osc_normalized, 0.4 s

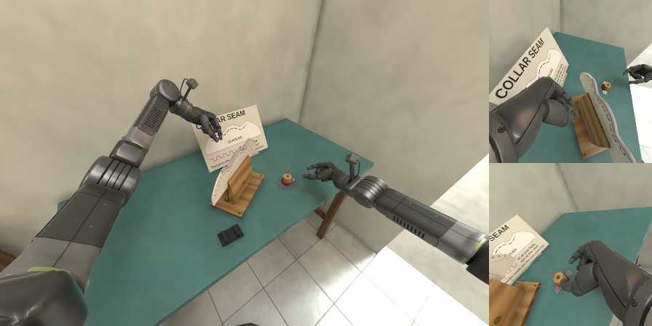R 664 -89 103, 22 85 -48, 96 -29 -7, 24, tips 15 20 124, 15 74 125, 7 44 74, -10 40 66, -22 40 59. L 644 265 226, -30 -56 -77, -95 19 23, 1, tips 15 -35 124, 16 -58 126, 6 -44 75, -10 -40 66, -21 -39 59. Base. Head 14 35. Camera 124 22 578, 73 20 -65, 25 -97 -2

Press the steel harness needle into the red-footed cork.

[-0.096, -0.170, 0.248, 0.000, 0.000, 0.000, 0.49, 0.000, 0.000, 0.000, 0.000, 0.000, 0.000, 0.000, 0.000, 0.000, 0.000, 0.000, 0.000, 0.000, 0.000, 0.000, 0.000, 0.000, 0.000, 0.000, 0.000, 0.000, 0.97, 0.000, 0.000, 0.000, 0.000, 0.000, 0.000, 0.000, 0.000, 0.000, 0.000, 0.000, 0.000, 0.000, 0.000, 0.000, 0.000, 0.000, 0.000, 0.000, 0.000]
